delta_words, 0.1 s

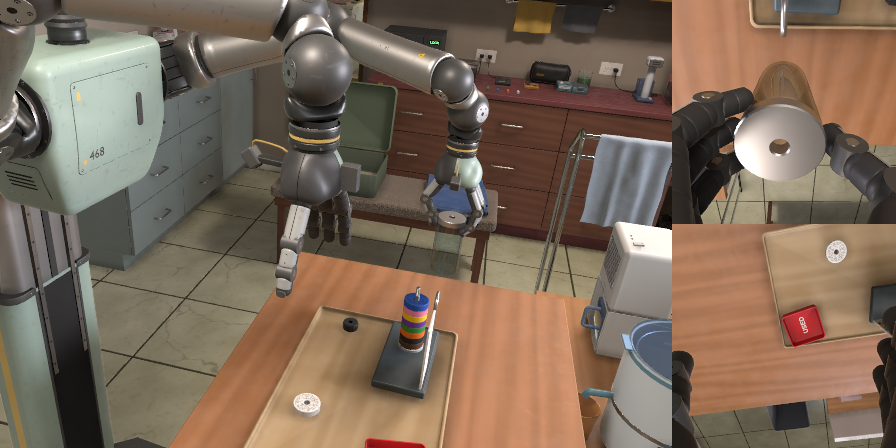R -12 376 669, 0 100 0, 35 0 94, 126, tips 0 -75 145, 23 74 147, 0 74 147, -23 74 147. L 263 522 1097, 0 100 -1, -95 0 32, 51, tips 0 33 145, 23 -29 146, 0 -36 147, -23 -28 146. Base. Camera 760, 3 44 90, 100 -6 0

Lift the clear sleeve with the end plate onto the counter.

R right 0 L right 2 down 51 away 3 tipaway 0 close 14t500490498i500504500m500512498r500502499 B500500500
